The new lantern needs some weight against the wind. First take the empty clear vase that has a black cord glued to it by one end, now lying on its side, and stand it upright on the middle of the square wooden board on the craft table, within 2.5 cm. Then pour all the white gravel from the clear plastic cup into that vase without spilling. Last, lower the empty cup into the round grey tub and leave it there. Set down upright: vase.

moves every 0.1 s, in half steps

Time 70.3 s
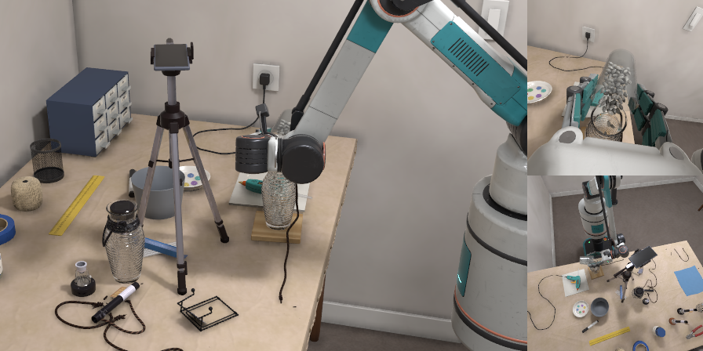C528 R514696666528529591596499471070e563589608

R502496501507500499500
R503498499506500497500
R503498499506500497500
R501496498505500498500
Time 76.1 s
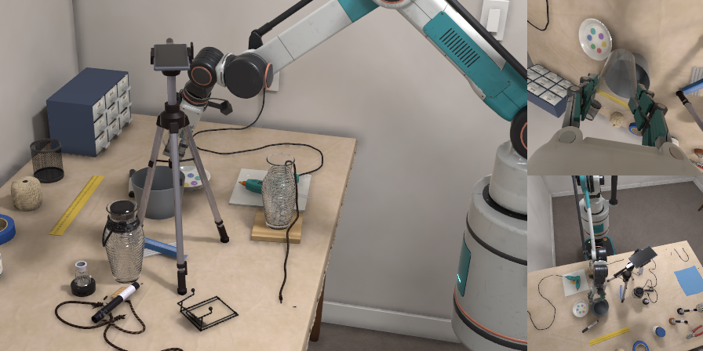C528 R448706684465589530488528405069e566589632

R459504504478512527500
R461502504482512524500
R466502504483510522500
R471502502484508521500
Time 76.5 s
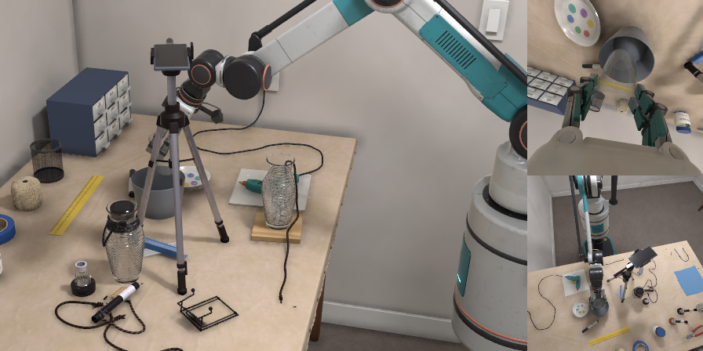C528 R441707684454586522477513404069e565592635

R476502502488506518500
R480500503490506513500
R486498501492504510500
R494498499494502506500
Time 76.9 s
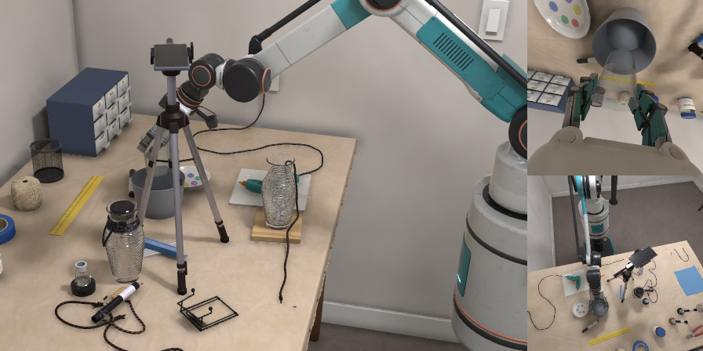C528 R435708685445582517471501404069e564595637

hold
hold
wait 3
R502496497
hold
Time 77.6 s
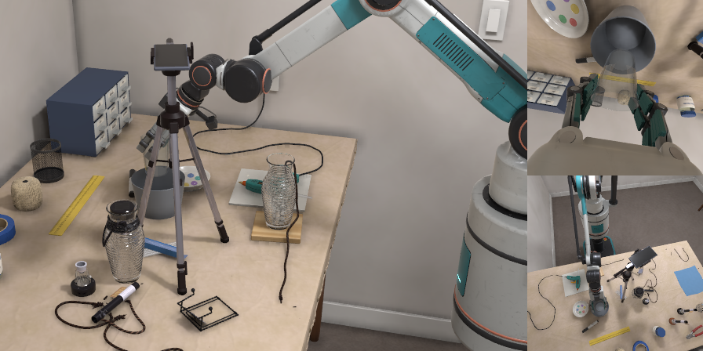C528 R435708685445582517471501404069e564595638

R501496498
hold
hold
R502516501
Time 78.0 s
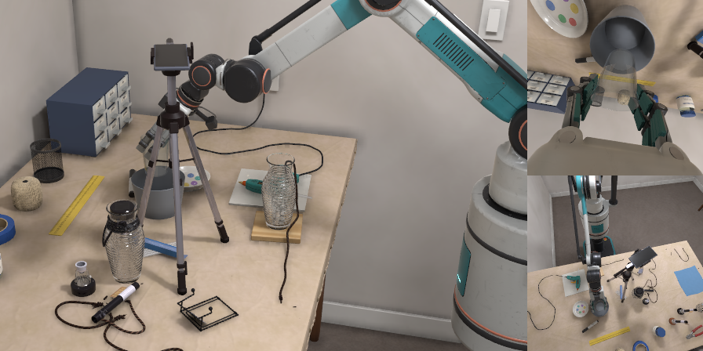C528 R435708685445582517471501404069e564595637

R502538501
R503554504
R503560502
R504560500
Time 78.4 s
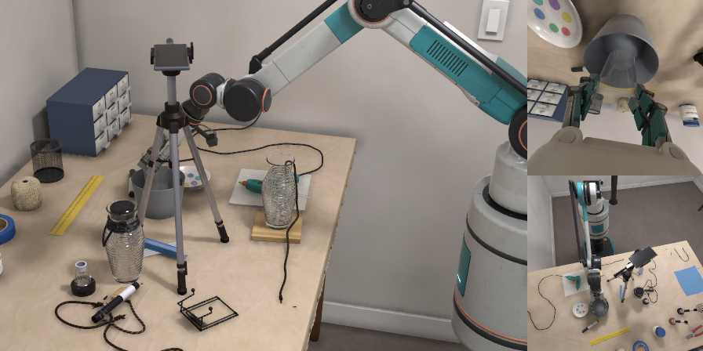C528 R435721685444581517471501404069e560602639

R503554499
R503544499
R503534499
R503524499
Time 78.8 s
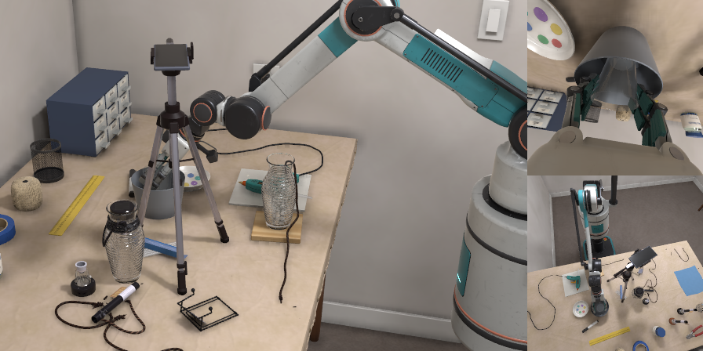C528 R436731685445581517471501404069e556608641

R500516500
R500512500
R503508499
R503502499
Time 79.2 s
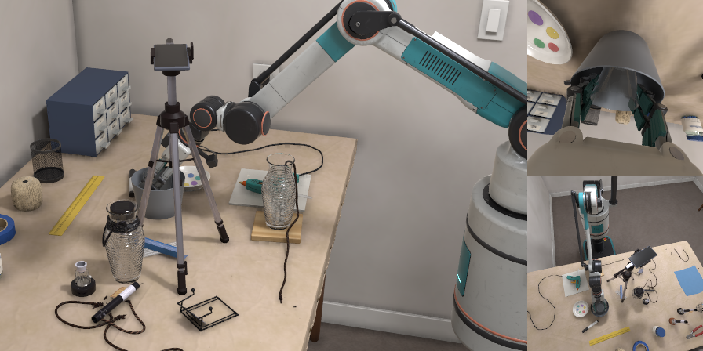C528 R435734685445582517471501404069e555611641

hold
hold
R500500500500500500510
hold
hold
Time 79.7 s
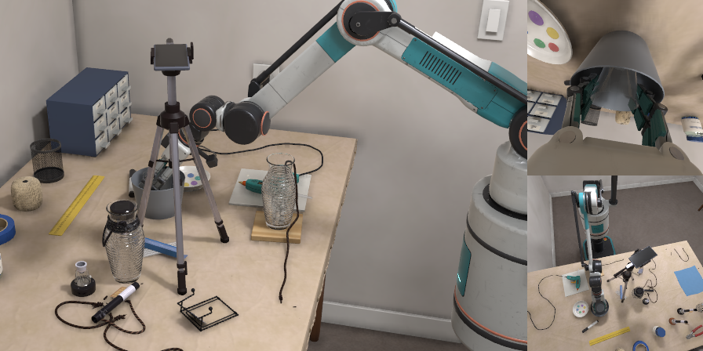C528 R435734685445582517471501404069e555611641

hold
R503496499
hold
R503488499
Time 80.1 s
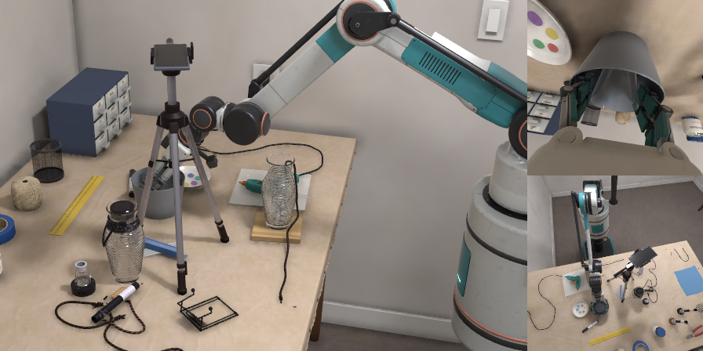C528 R435734685445582517471501404080e555611641

R503474499
R503456499
R502442501
R503434499500500500530
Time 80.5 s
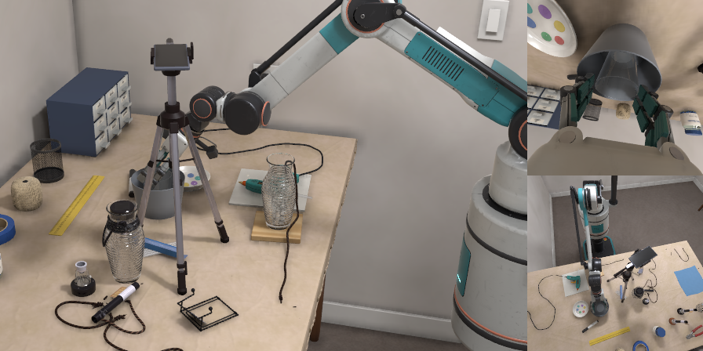C528 R435726685445582517471501404080e558606640

R508432498
R515436494
R522444494
R522456494
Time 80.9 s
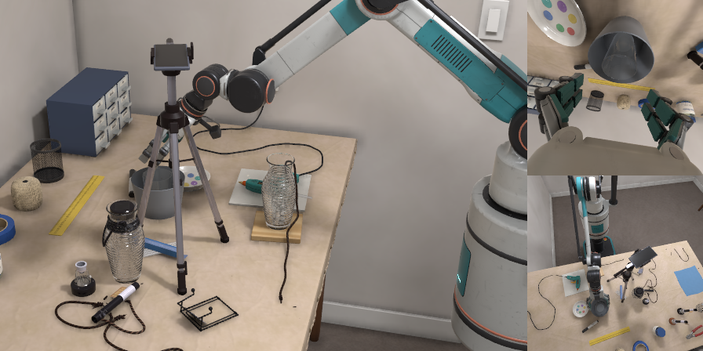C528 R438714684445582517471501404110e563596638

R522466494
R516478495
R508488498
hold
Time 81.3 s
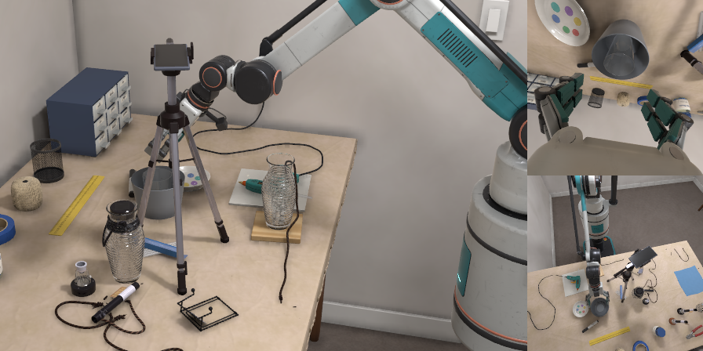C528 R441708683445582517471501404110e566591637

hold
hold
hold
hold
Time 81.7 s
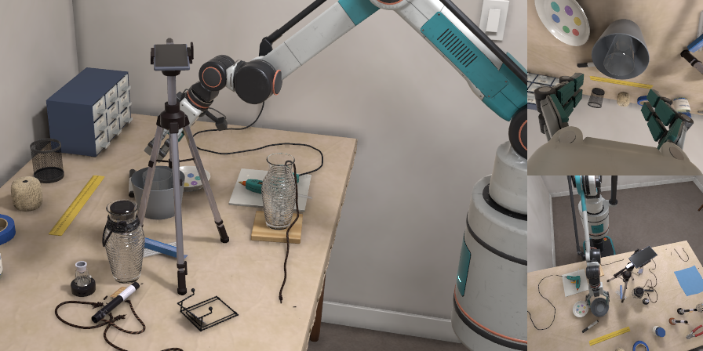C528 R441708683445582517471501404110e567591637

hold
hold
hold
hold
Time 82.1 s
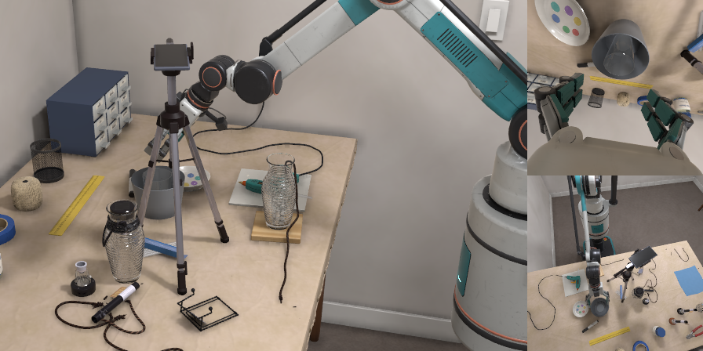C528 R441708683445582517471501404110e567591637

done
